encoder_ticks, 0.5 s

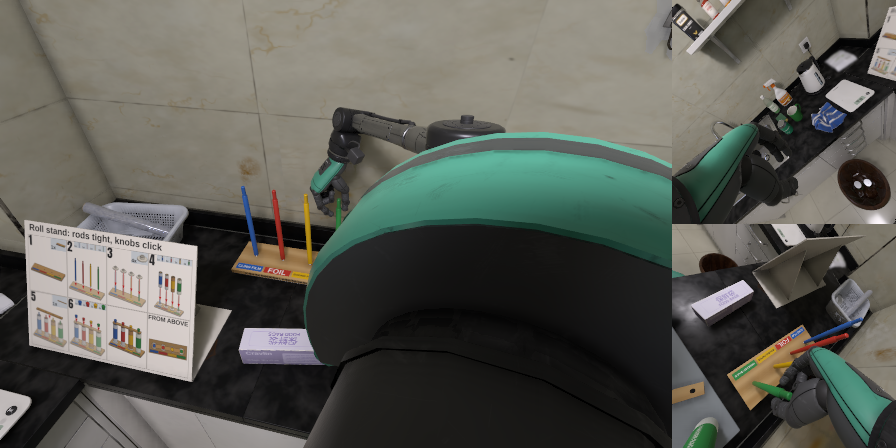R joints 31 78 -36 49 102 -74 -73, 340 -676 1023, -28 -20 -94, 76 55 -34, 11, tips 15 29 124, 15 65 125, 6 44 74, -10 40 66, -21 39 59. L joints 39 87 -20 134 72 -83 53, 386 300 1253, -1 0 -100, -99 -14 1, 30, tips 15 -24 125, 24 -69 126, 6 -69 126, -10 -41 66, -21 -39 59. Torso joints 433. Base. Head -63 38. Camera 40 -77 1505, 35 -70 -62, -89 -45 0
2402,2933,1635,2606,3205,1205,1213,11,15,29,124,15,65,125,6,44,74,-10,40,66,-21,39,59,2497,3043,1816,3578,2872,1101,2653,30,15,-24,125,24,-69,126,6,-69,126,-10,-41,66,-21,-39,59,433,0,0,2048,1330,2483

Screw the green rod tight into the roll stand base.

2583,2837,1558,2484,3042,965,453,11,16,29,124,15,65,125,6,44,74,-10,40,65,-21,39,59,2495,3045,1815,3579,2871,1105,2654,30,15,-24,125,24,-69,126,6,-69,126,-10,-41,67,-22,-39,59,435,0,0,2048,1331,2483
